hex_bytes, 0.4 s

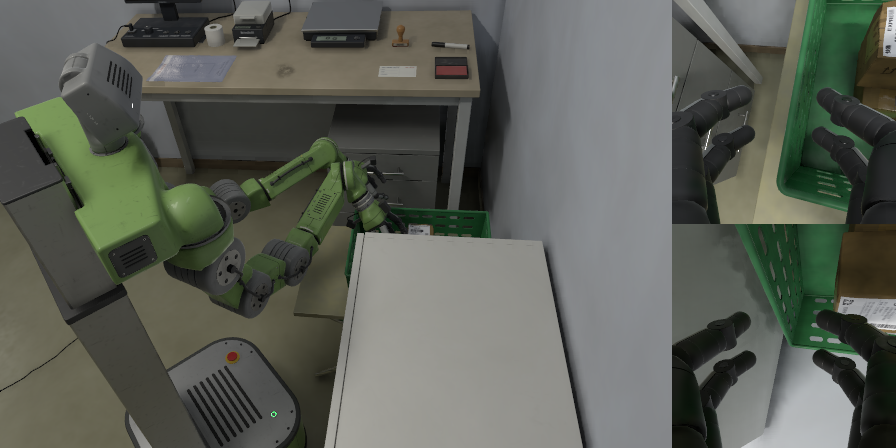R 105 1084 1051, 57 75 -33, 29 20 94, 50, tips 18 -33 147, 18 33 147, -18 33 147, -18 -33 147. L 66 1092 1303, 64 75 17, 3 20 -98, 50, tips 18 33 147, 18 -33 147, -18 -33 147, -18 33 147. Camera 1746, -4 68 73, 100 7 0

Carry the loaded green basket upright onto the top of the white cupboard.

83C81583D80080080099E8008008008008008008008008008008008007CA80C8388008008009A1800800800800800800800800800800800800
